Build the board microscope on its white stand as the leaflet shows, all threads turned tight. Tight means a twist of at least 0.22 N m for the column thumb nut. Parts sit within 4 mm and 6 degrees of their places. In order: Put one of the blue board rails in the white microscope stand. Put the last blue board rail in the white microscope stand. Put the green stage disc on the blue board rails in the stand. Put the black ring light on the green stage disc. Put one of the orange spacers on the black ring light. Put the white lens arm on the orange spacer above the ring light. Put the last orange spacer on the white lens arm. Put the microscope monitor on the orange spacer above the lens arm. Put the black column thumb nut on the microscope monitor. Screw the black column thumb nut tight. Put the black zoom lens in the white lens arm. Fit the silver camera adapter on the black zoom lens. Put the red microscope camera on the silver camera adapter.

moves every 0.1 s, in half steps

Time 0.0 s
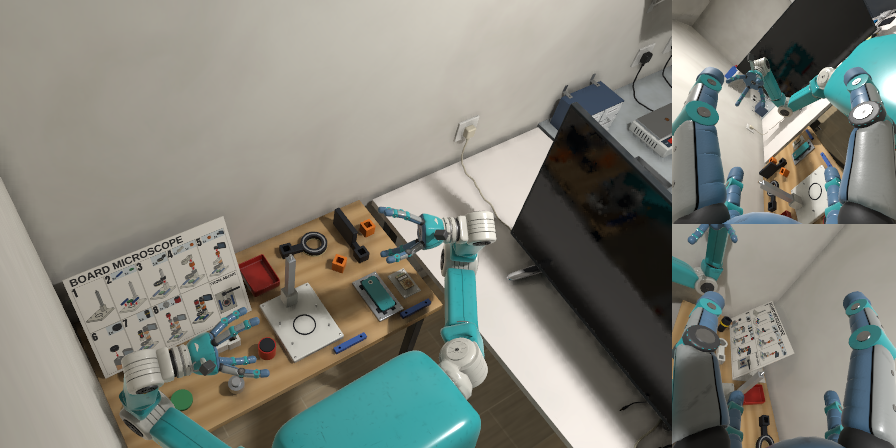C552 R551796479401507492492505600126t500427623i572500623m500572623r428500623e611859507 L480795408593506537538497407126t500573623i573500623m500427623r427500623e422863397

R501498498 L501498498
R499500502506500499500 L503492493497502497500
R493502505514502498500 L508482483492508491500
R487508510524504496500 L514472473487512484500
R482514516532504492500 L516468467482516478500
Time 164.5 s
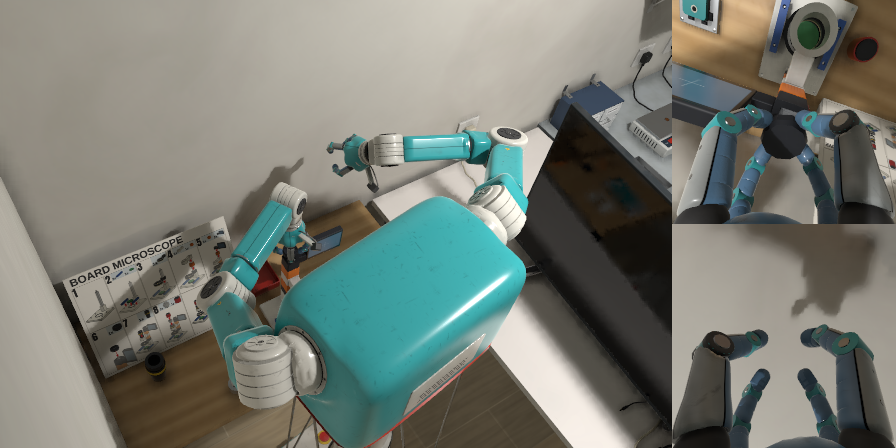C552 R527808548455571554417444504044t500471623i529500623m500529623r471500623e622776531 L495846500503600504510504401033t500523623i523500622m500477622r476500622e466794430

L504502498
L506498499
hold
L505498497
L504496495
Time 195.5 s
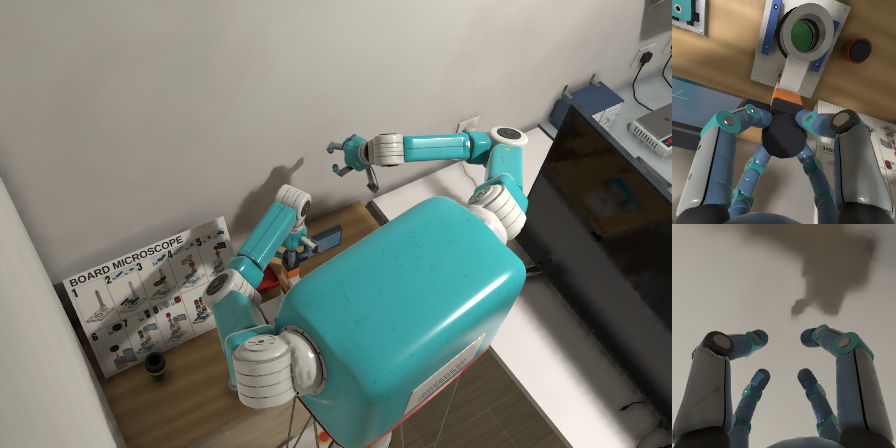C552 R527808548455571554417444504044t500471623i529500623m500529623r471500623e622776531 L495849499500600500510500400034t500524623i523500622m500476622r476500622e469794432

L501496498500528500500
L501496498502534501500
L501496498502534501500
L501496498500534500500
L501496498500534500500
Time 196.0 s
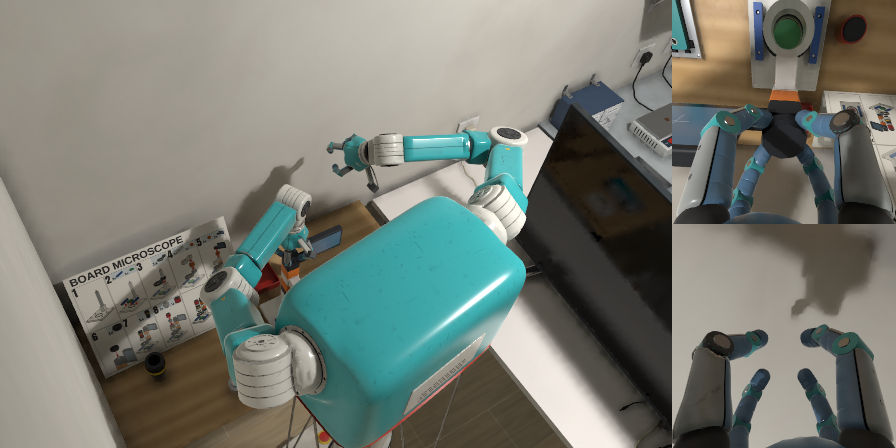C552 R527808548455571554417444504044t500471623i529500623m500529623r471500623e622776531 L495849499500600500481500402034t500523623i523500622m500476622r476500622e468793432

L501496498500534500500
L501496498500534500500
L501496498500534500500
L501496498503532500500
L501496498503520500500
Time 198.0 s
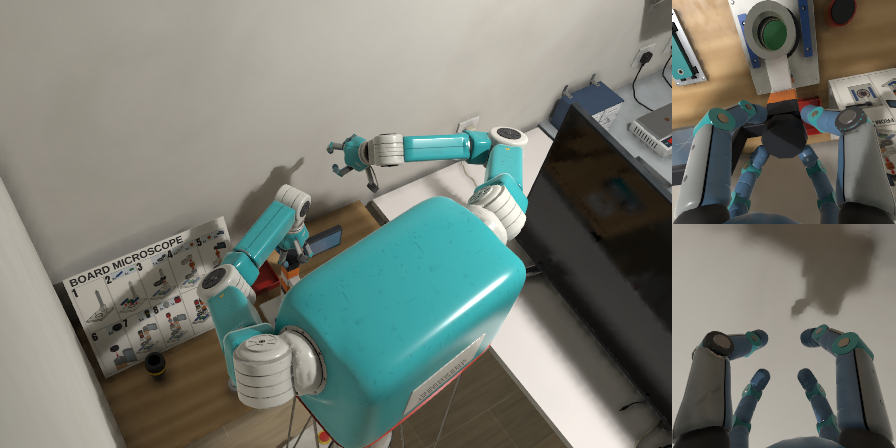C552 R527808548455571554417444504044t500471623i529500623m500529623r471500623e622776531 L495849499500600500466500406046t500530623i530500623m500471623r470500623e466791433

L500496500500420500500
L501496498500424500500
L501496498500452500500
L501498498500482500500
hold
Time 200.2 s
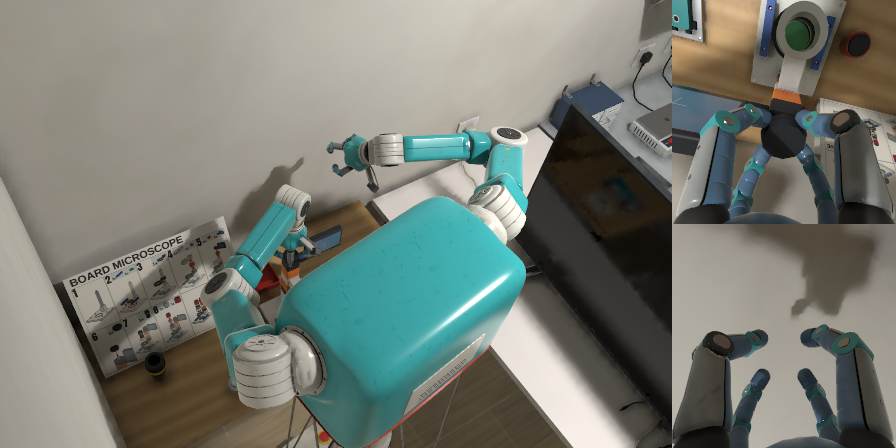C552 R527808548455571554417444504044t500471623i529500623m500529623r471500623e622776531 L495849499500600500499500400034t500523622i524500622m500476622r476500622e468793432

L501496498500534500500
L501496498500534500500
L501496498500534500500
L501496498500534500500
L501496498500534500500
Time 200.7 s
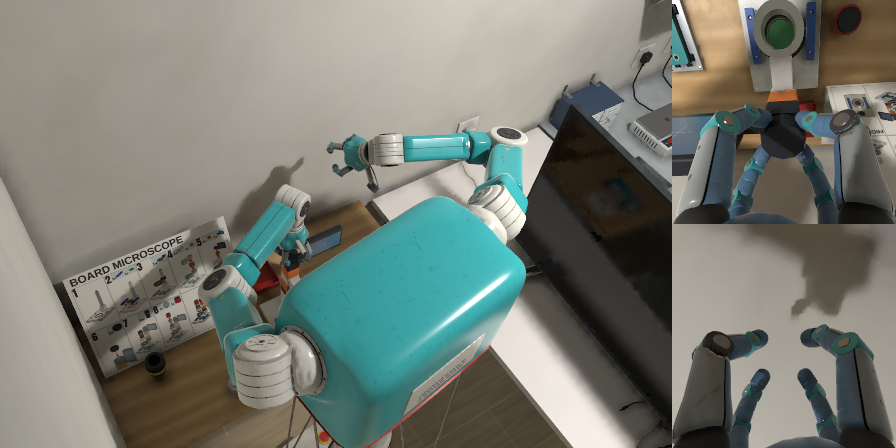C552 R527808548455571554417444504044t500471623i529500623m500529623r471500623e622776531 L495849499500600500469500405034t500523622i524500622m500476622r476500622e467792432

L501496498502534501500
L501496498502532501500
L503496500500520500500
hold
hold
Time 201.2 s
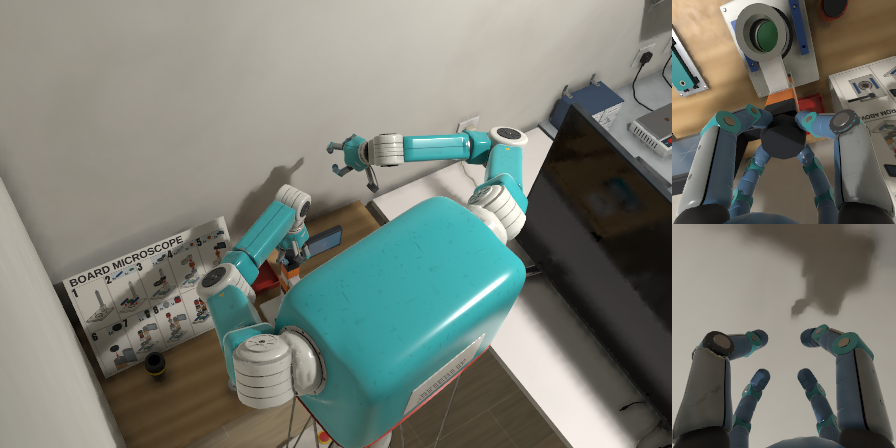C552 R527808548455571554417444504044t500471623i529500623m500529623r471500623e622776531 L495849499500600500450500414033t500523622i523500622m500476622r476500622e466791433

Lt500482491i475500486m500525487r526500486
Lt500494498i491500497m500509497r510500497
Lt500501500i501500500m500499500r499500500
Lt500502500i502500500m500498500r498500500
Lt500503500i503500500m500497500r497500500
Lm500497500
Lm500499500
hold
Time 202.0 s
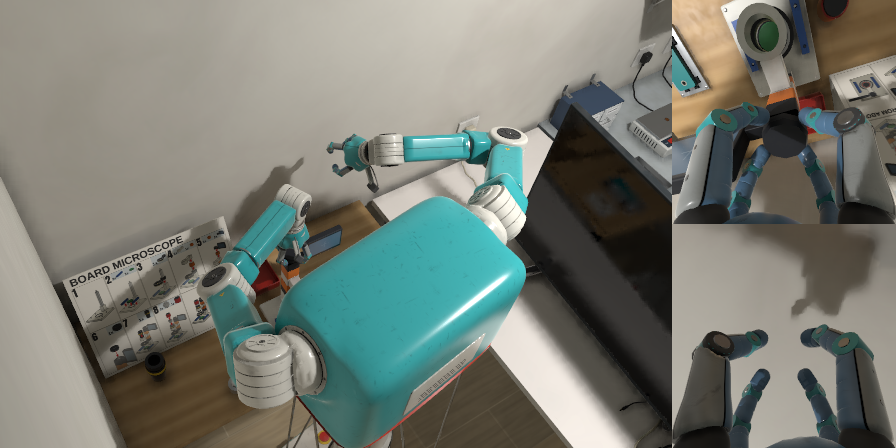C552 R527808548455571554417444504044t500471623i529500623m500529623r471500623e622776531 L495849499500600500449500414042t500527623i527500623m500472622r473500623e466791433

L500498497500494500500i501500500r499500500
L500498497500466500500t500501500i502500500m500499500r498500500
L498496499500434500500t500502500
L500496500500418500500i502500500m500498500r498500500
L501498498500422500500t500502500m500498500
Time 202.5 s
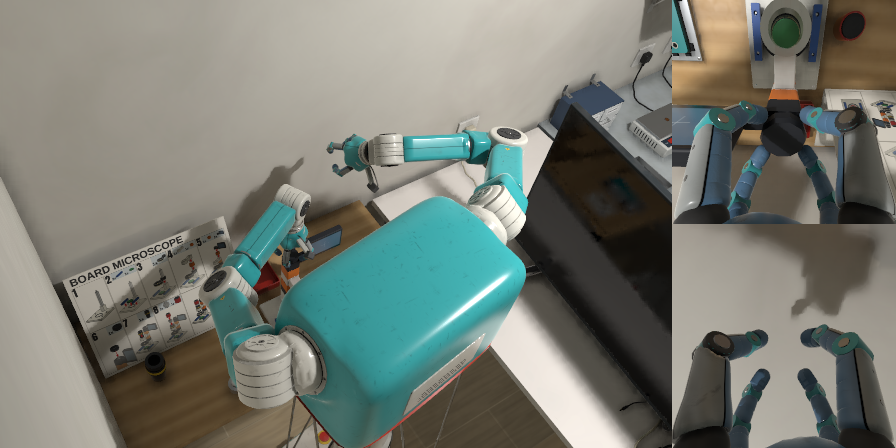C552 R527808548455571554417444504044t500471623i529500623m500529623r471500623e622776531 L495849499500600500489500401044t500529623i529500623m500471622r471500623e468793432

L503498500500452500500m500498500
Lm500499501
hold
Lt500497500i497500500m500503500r504500500
Lt500496500i496500500m500505500
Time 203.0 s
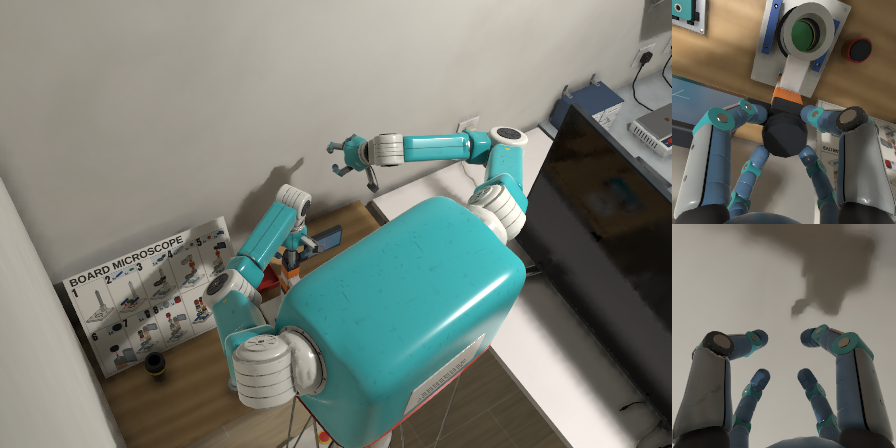C552 R527808548455571554417444504044t500471623i529500623m500529623r471500623e622776531 L495849499499600500510500400045t500529623i529500623m500471623r471500623e469794432

Lr504500500
Lt500496500i496500500m500504500r504500500
Lt500496500i496500500m500504500r504500500
Lt500501500m500504500r504500500
Li501500500m500505500r499500500
Lt500491496i488500495m500513495r513500495
Lt500480491i474500487m500525486r526500486
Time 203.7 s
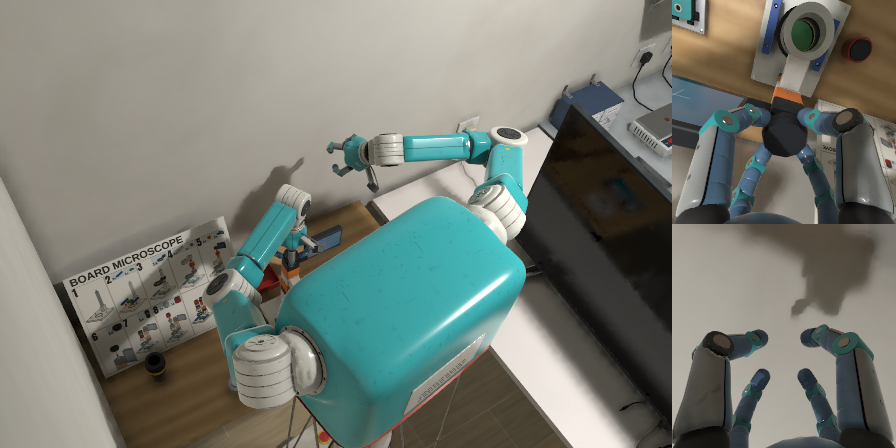C552 R527808548455571554417444504044t500471623i529500623m500529623r471500623e622776531 L495849499499600500509500400035t500525622i524500622m500477623r476500623e469794432

Lt500473486i465500478m500534477r535500477
Lt500475487i467500479r534500479
Lr533500479
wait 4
L501494496
hold
hold
hold
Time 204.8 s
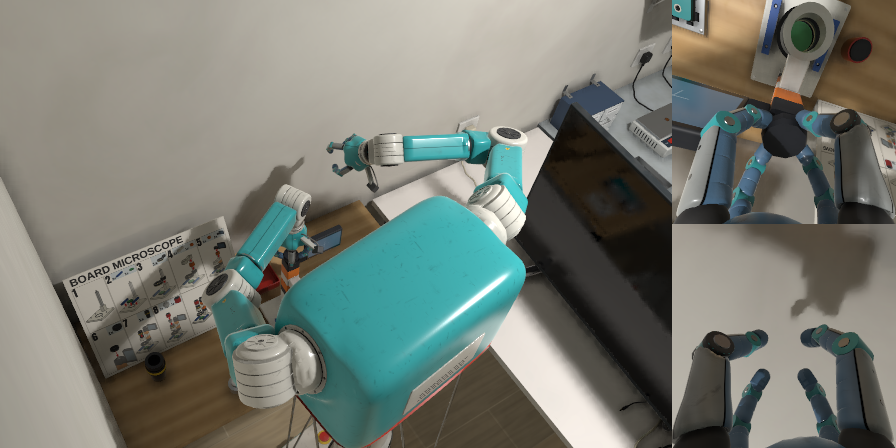C552 R527808548455571554417444504044t500471623i529500623m500529623r471500623e622776531 L495849499499600500509500400032t500523622i523500622m500478622r477500622e469794431

L501494496500514500500
L501494496500528500500
L501494496500532500500
L501494496500534500500
L501494496500536500500e489488504
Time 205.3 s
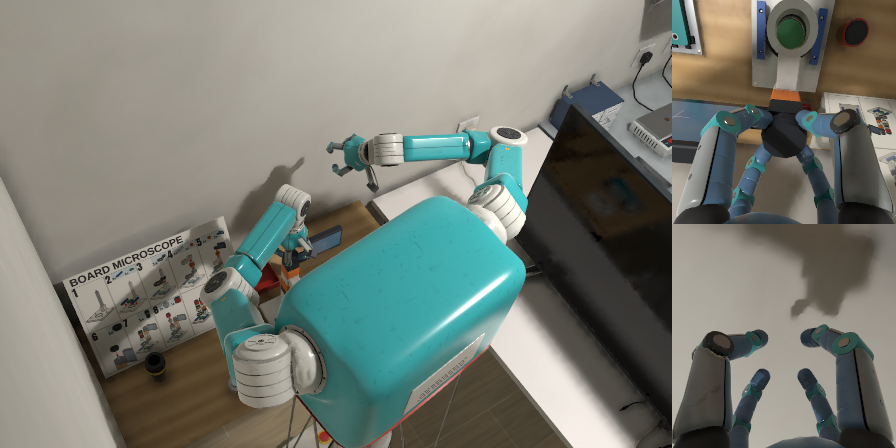C552 R527808548455571554417444504044t500471623i529500623m500529623r471500623e622776531 L495849499500600500485500401032t500523622i523500622m500478622r477500622e468793432

L501494496500536500500
L501494496502536501500i467499480m500533479r533499480
L501494496502536501500i467499480r533499480
L501496496500536500500i467499480r533499480
L501496496500534500500i468499480r533499480
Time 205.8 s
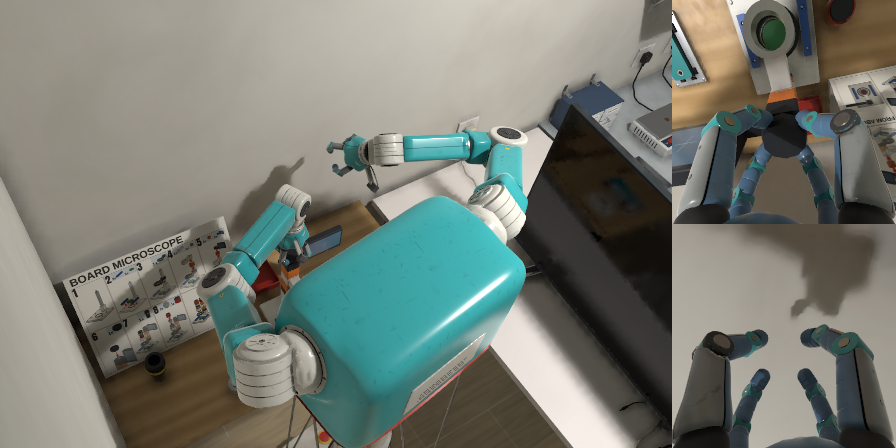C552 R527808548455571554417444504044t500471623i529500623m500529623r471500623e622776531 L495849499500600500455500411032t500523622i523500622m500478622r477500622e466791433

L501494496500522500500i468499480r533499480
Li468498480r533498480
Li468498480r533498480
Li468498480r533498480
L501496498500500500500i468498480r533498480
Li468498480r533498480
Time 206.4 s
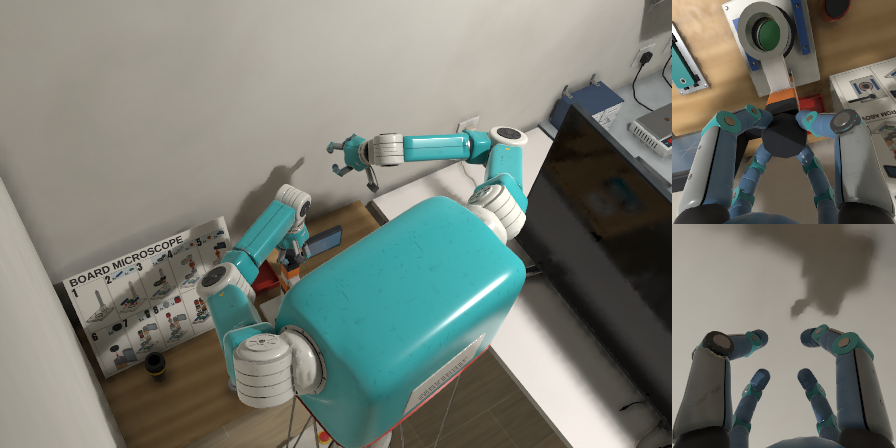C552 R527808548455571554417444504044t500471623i529500623m500529623r471500623e622776531 L495849499500600500452500413032t500524622i523500622m500478622r477500622e466791433

Li468498480r533498480
Li468498480r533498480
Lt500479489i472498484m500529483r529498484
Lt500491497i487499495m500513495r513499495
Lt500501500i501500500m500499500r499500500
Lt500502500i502500500m500498500r498500500
Lt500503500i503500500m500497500r497500500
Lt500503500i503500500m500497500r497500500
hold
L500498497t500501500i502500500m500497500r498500500
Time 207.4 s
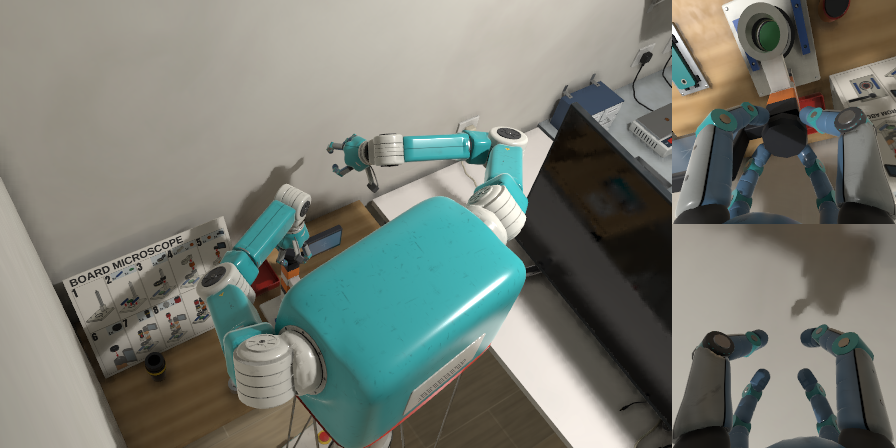C552 R527808548455571554417444504044t500471623i529500623m500529623r471500623e622776531 L495849499500600500451500413042t500528623i527500623m500473623r472500623e466791433

L500498497500498500500t500501500i502500500m500497500r498500500
L501498498500474500500t500501500i502500500
L501496498500440500500m500498500
L501496498500422500500t500501500r499500500
L501496498500420500500
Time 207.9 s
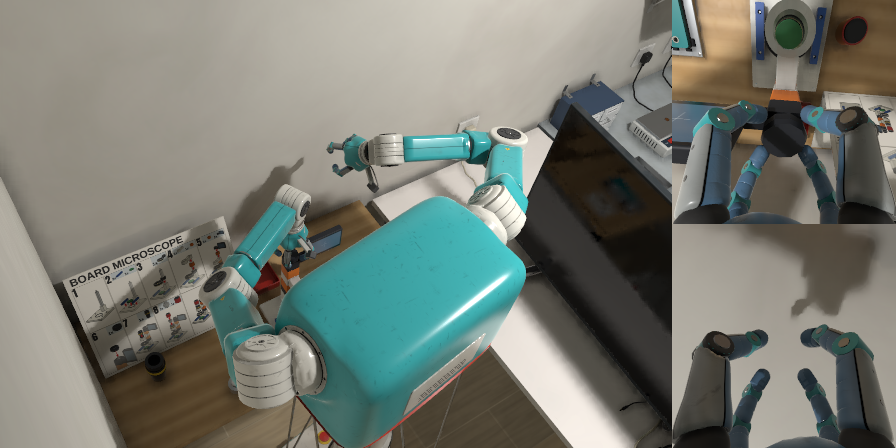C552 R527808548455571554417444504044t500471623i529500623m500529623r471500623e622776531 L495849499500600500493500400046t500530623i529500623m500470623r471500623e467793432

L501496498500446500500
L501496498500480500500i501500500
hold
Lt500498500i499500500m500502500r502500500
L501498498500500500500t500496500i496500500m500505500r504500500
Lr504500500
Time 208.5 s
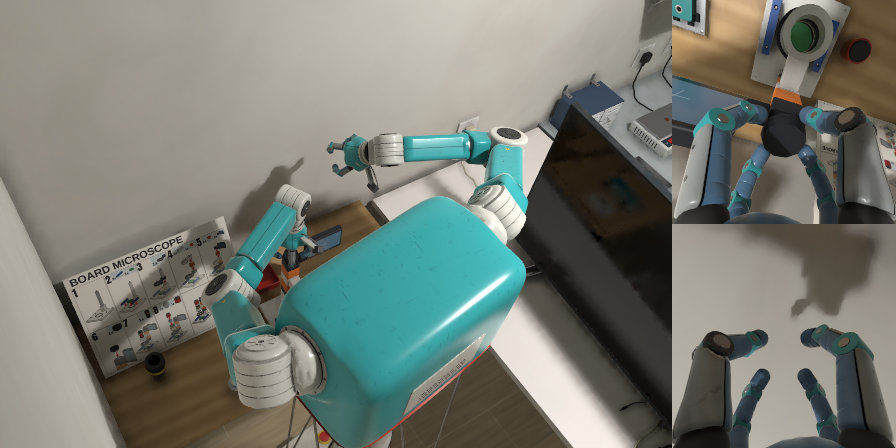C552 R527808548455571554417444504044t500471623i529500623m500529623r471500623e622776531 L495849498500600500510500400041t500527623i528500623m500473623r472500623e468794431

Lt500496500i496500500m500505500r504500500
Lt500496500i496500500m500505500r504500500
Lt500496500i496500500m500500499r505500500
Lt500499499i498500499m500504498r503500499
Lt500489495i484500493m500519492r517500493
L500498500t500480489i471500484m500531483r529500483
Lt500476487i466500479m500536478r534500478
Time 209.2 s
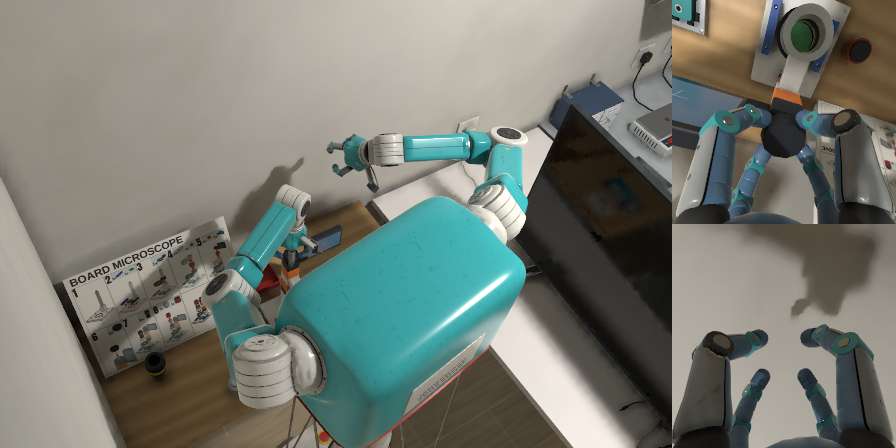C552 R527808548455571554417444504044t500471623i529500623m500529623r471500623e622776531 L495849499500600500510500400034t500523622i524500622m500476622r477500622e469794432

Lr533500479
Li468500480m500534479
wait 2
L501496498500512500500
L501496498500522500500
L501496498500524500500
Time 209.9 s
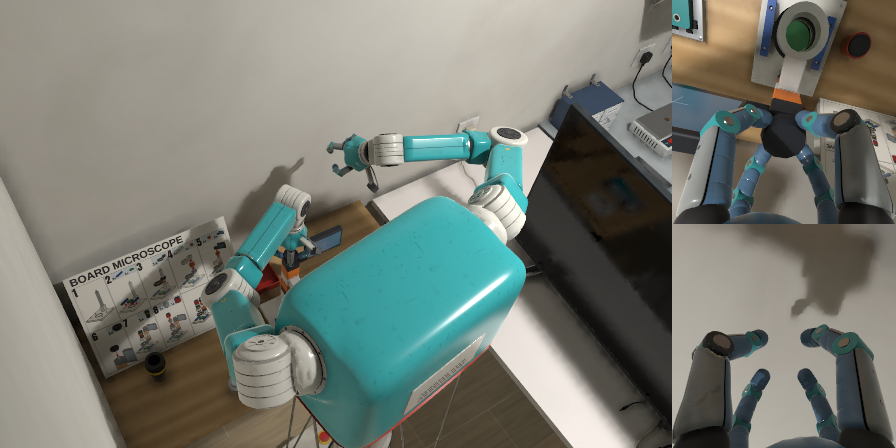C552 R527808548455571554417444504044t500471623i529500623m500529623r471500623e622776531 L495849499500600500501500400033t500523622i523500622m500476622r477500622e468794432

L501496498500526500500
L501496498500526500500
L501496498500526500500
L501496498500526500500
L501496498502526501500
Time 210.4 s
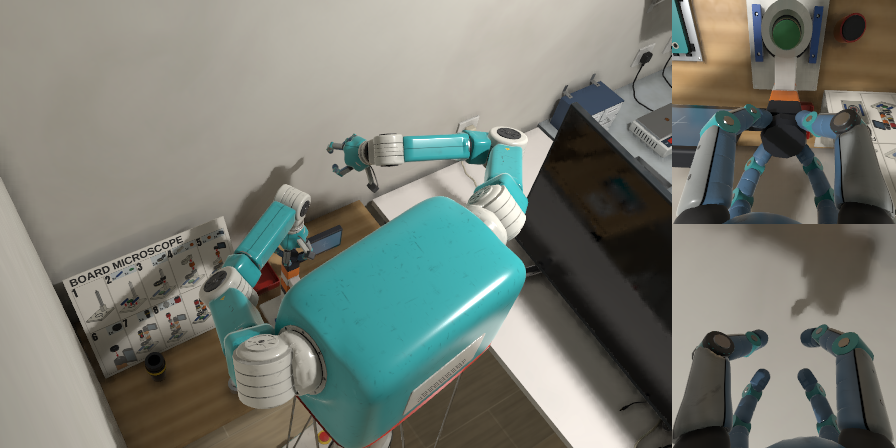C552 R527808548455571554417444504044t500471623i529500623m500529623r471500623e622776531 L495849499500600500479500402033t500523622i524500622m500476622r477500622e467793432

L501496498502520501500
L501496498500514500500
L501496498500512500500
L501496498500512500500
L501496498500512500500
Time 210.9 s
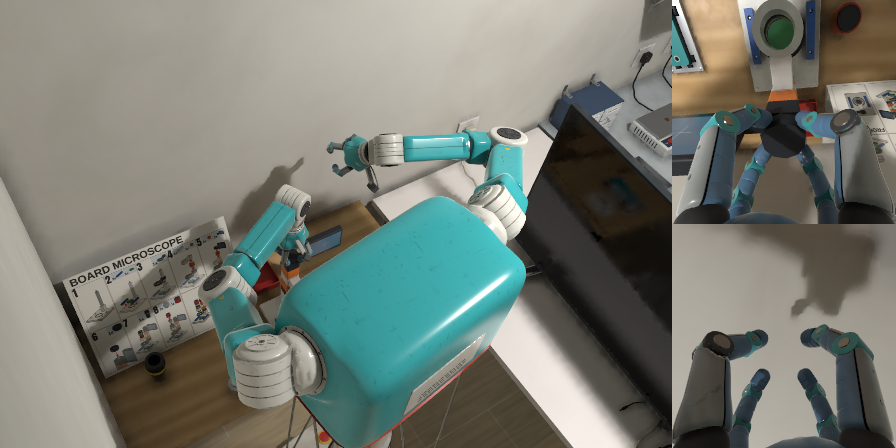C552 R527808548455571554417444504044t500471623i529500623m500529623r471500623e622776531 L495849499500600500469500405034t500523622i524500622m500476622r477500622e467792432

L501496498500512500500
L501496498500510500500
L501496498500510500500
L501496498500512500500
L501496498500512500500
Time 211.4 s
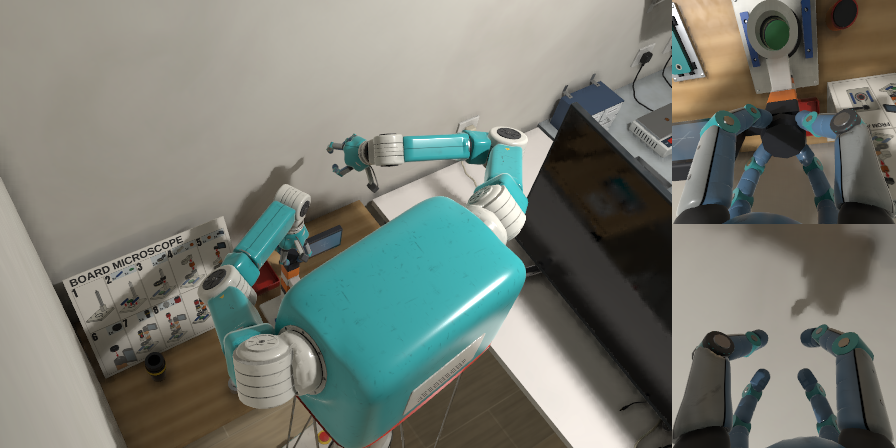C552 R527808548455571554417444504044t500471623i529500623m500529623r471500623e622776531 L495849499500600500463500407034t500523622i524500622m500476622r477500622e467792432

L501496498502512501500
L501496498502512501500
L501496498500512500500
L501496498500512500500
L501496498500514500500
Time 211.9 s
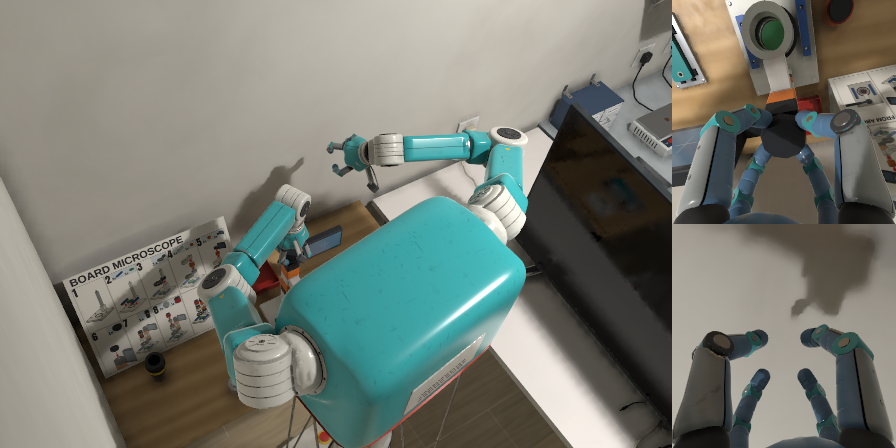C552 R527808548455571554417444504044t500471623i529500623m500529623r471500623e622776531 L495849499500600500456500410034t500523622i524500622m500476622r477500622e466792433

L501496498500512500500
L501496498500512500500
L503496497500512500500
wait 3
Lt500488495i482500492m500519492r518500492
Lt500501500i499500500m500501500r501500500
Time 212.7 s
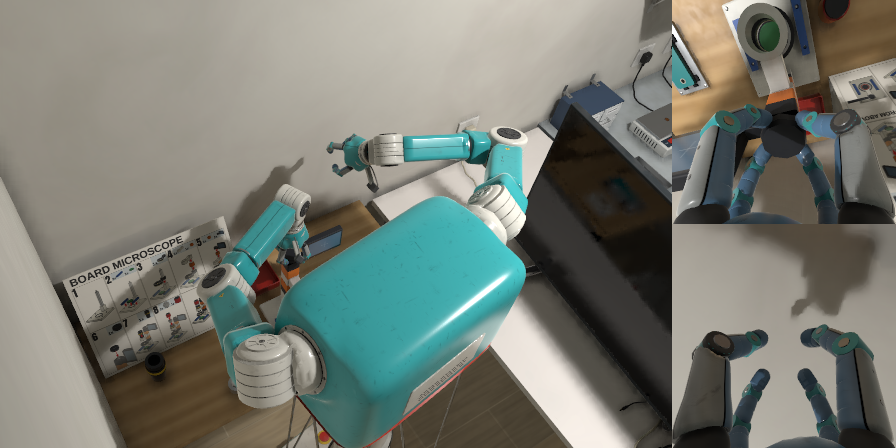C552 R527808548455571554417444504044t500471623i529500623m500529623r471500623e622776531 L495849499500600500451500413034t500523622i524500622m500476622r476500622e466791433

Lt500502500i501500500m500499500r499500500
Lt500503500i502500500m500498500r498500500
Lt500503500i503500500m500497500r498500500
Lt500505500i506500500m500495500r495500500
Lt500505501m500494500r494500500
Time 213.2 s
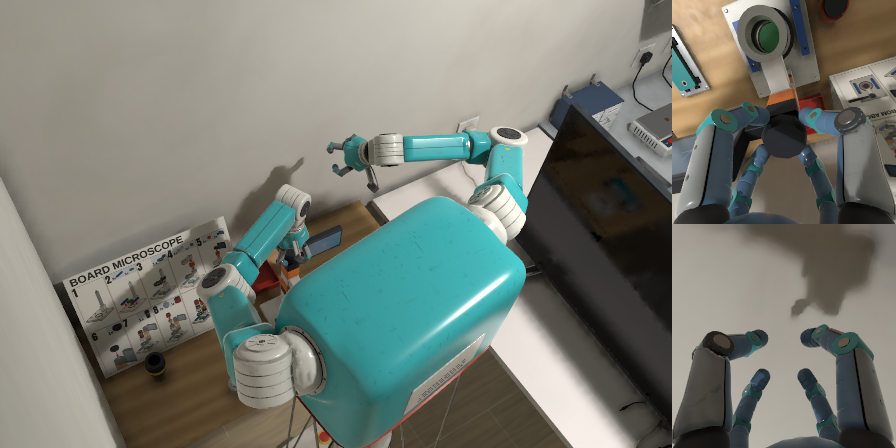C552 R527808548455571554417444504044t500471623i529500623m500529623r471500623e622776531 L495849498500600500450500414043t500528622i527500623m500472623r472500623e466791433

Li505500501
Lm500498500
Lt500501500r499500500
L498486499t500501500i501500500
L498468499
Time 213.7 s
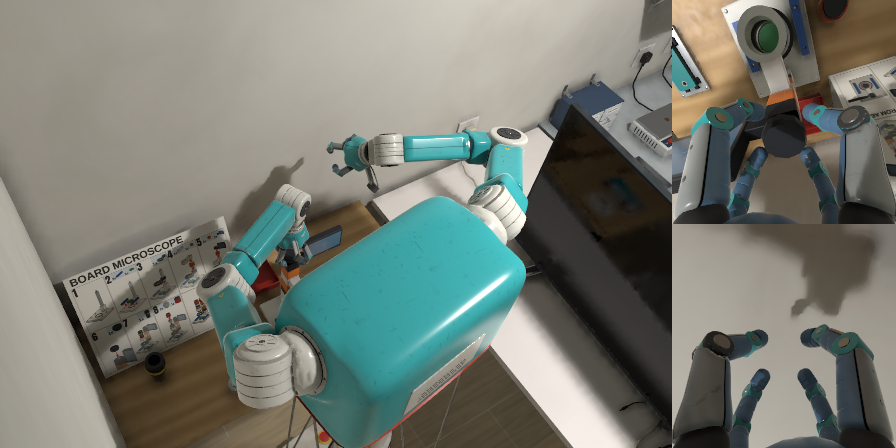C552 R527808548455571554417444504044t500471623i529500623m500529623r471500623e622776531 L495848498500600500450500414051t500532623i532500623m500467623r467500623e466791433

L487454494502494501500t500507500i507500500m500494500r494500500
L466448485505484504500i506500500
L446452477507474503500e443496475
L439464474509468502500
L439474474509466502500
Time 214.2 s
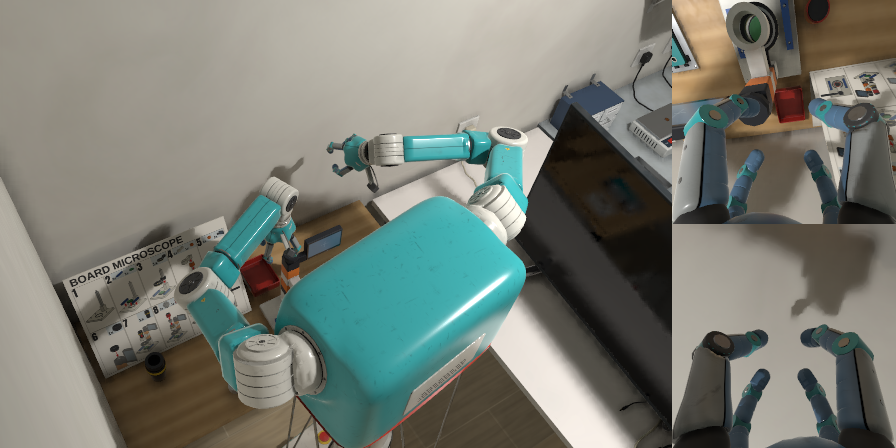C552 R527808548454571554417444504044t500471623i529500623m500529623r471500623e622776531 L485836495497600505465504406063t500539623i538500623m500462623r462500623e454790428

L443480475509466505500
L450484475509466505500
L456488475510466503500
L460496476512466504500
L464498478512466504500
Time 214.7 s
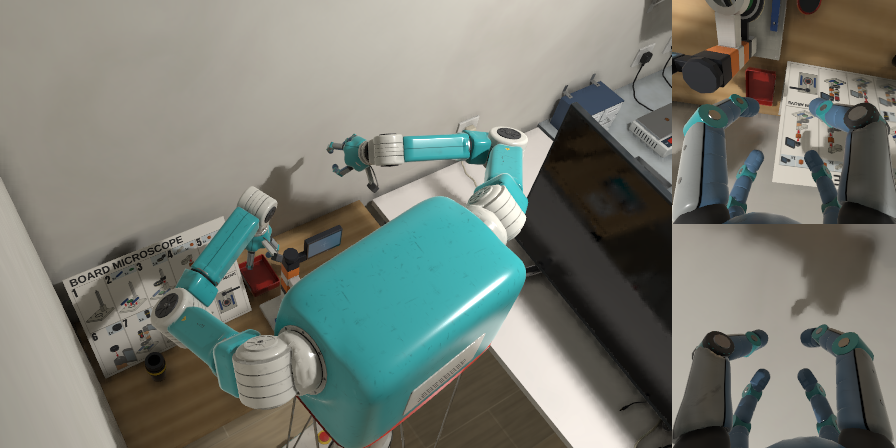C552 R527808548455571554417444504044t500471623i529500623m500529623r471500623e622776531 L471833488490599513497513401064t500539623i538500623m500462623r461500623e445793417

L468502476513466503500
L469506475513466503500
L477504481509474502500
L489500491504488501500
hold
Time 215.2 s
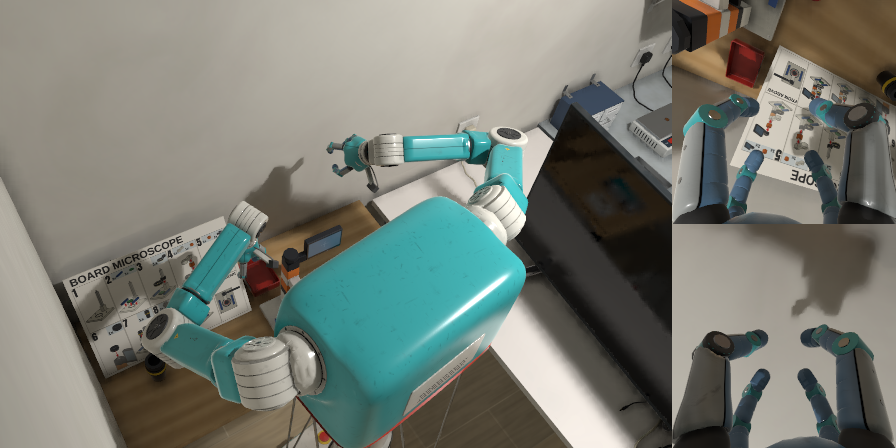C552 R527808548455571554417444504044t500471623i529500623m500529623r471500623e622776531 L464835483484597519521522405064t500539623i538500623m500462623r461500623e442798410

hold
L503498500500500500500
L496500492503492500500
L485508483509478502500
L478514477513470503500
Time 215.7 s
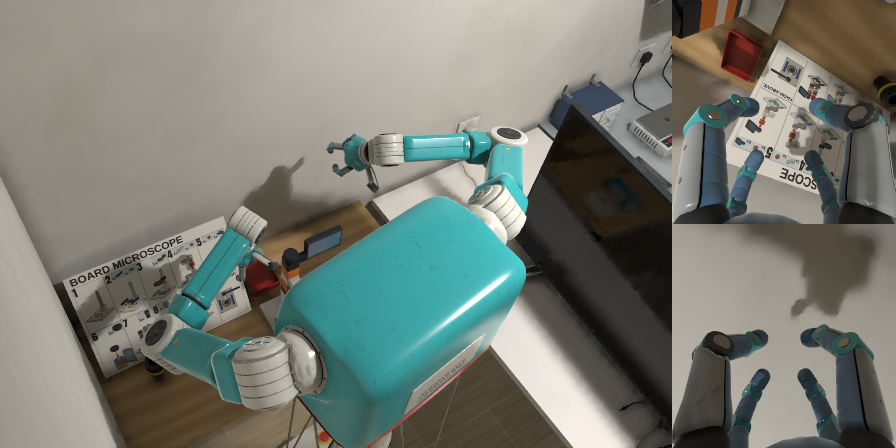C552 R527808548455571554417444504044t500471623i529500623m500529623r471500623e622776531 L462836481481596522530527409064t500539623i538500623m500462623r461500623e442799407

L474516474514468501500
L474518474514466501500
L476520473516466500500
L477524471517468501500
L475526470517468501500e500522452
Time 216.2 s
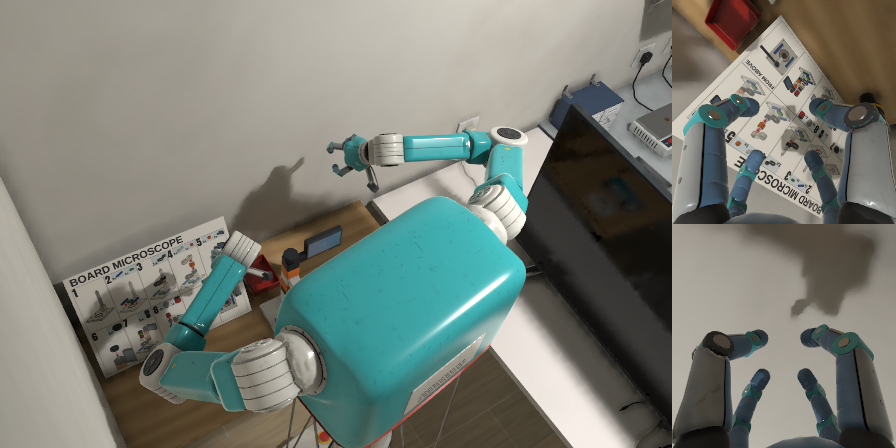C552 R527808548455571554417444504044t500471623i529500623m500529623r471500623e622776531 L455843474472592529556540427064t500539623i538500623m500462623r461500623e442807395

L475526470517468501500
L474528469517468501500
L475530467518468499500
L472532465518468499500
L470534463520470498500
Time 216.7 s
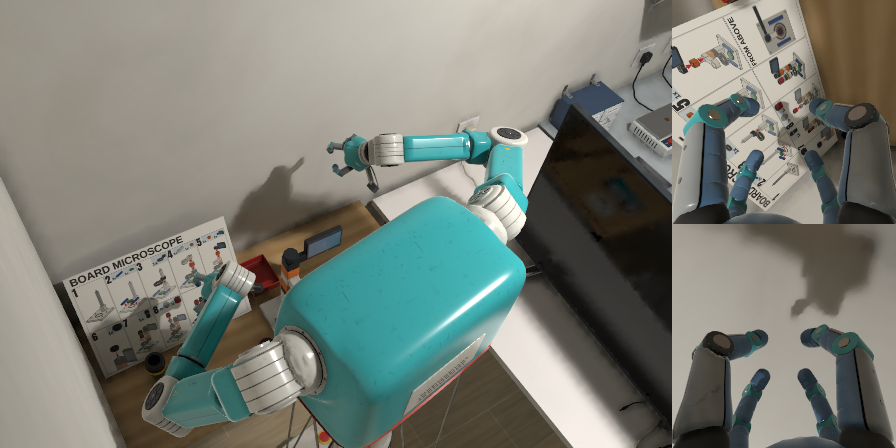C552 R527808548455571554417444504044t500471623i529500623m500529623r471500623e622776531 L448850466463587533572549452064t500539623i538500623m500462623r461500623e445813381

L469536462521470499500
L466536460521470499500
L465538457520470498500e518514440
L461540456520470498500e518510440
L458540453521470499500e521508439
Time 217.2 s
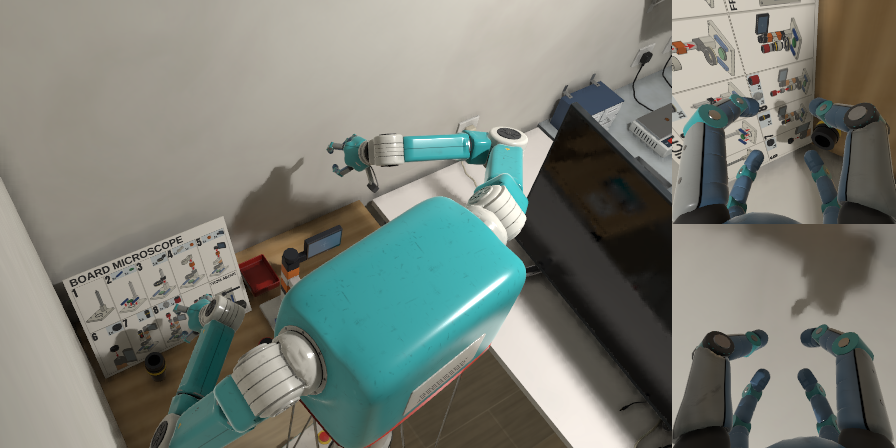C552 R527808548455571554417444504044t500471623i529500623m500529623r471500623e622776531 L437862454453580538583555487064t500539623i538500623m500462623r461500623e450818364

L453542450522470498500
L450542447522472498500
L449542446522474498500
L446542446522474498500
L452536454520478498500e517500463
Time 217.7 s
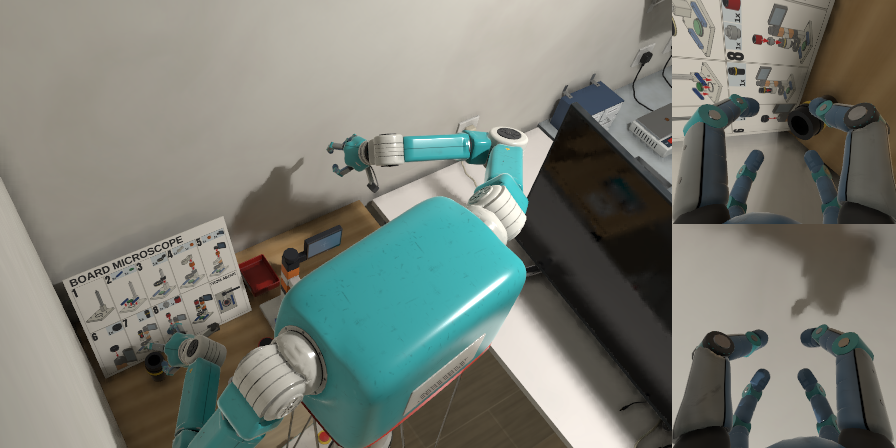C552 R527808548455571554417444504044t500471623i529500623m500529623r471500623e622776531 L423874440445572541583552520064t500539623i538500623m500462623r461500623e457819348

L466524465514484498500
L479514478508490499500
L492504491503496500500
hold
hold
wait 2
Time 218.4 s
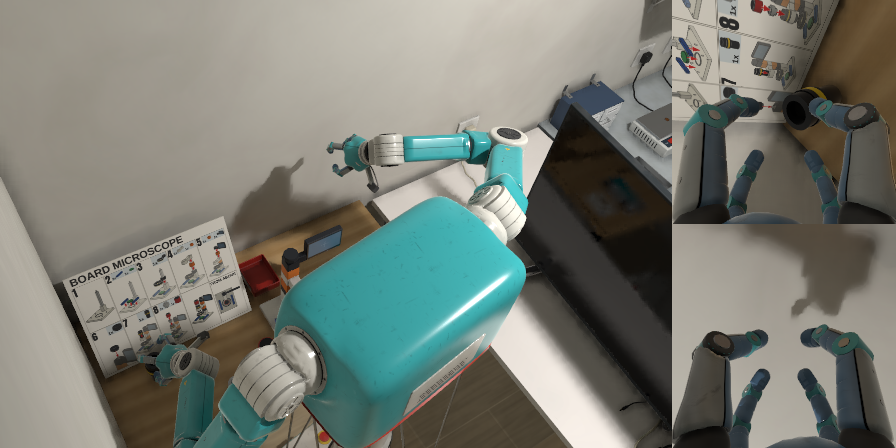C552 R527808548455571554417444504044t500471623i529500623m500529623r471500623e622776531 L419877436443571542582550528064t500539623i538500623m500462623r461500623e459819345

hold
L500500500
hold
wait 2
L489510507
L479526514
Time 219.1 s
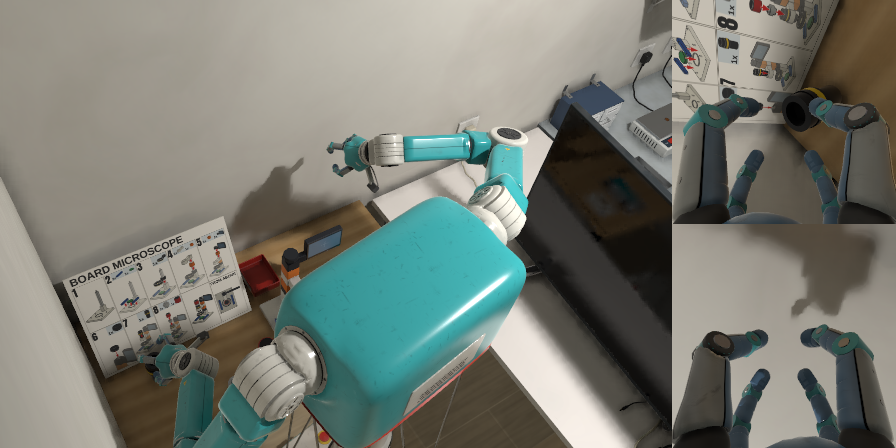C552 R527808548455571554417444504044t500471623i529500623m500529623r471500623e622776531 L418878437443571542582550528064t500539623i538500623m500462623r461500623e459819346

L476546517
L480558512
L489550507
L497536500e503504518
L501518498
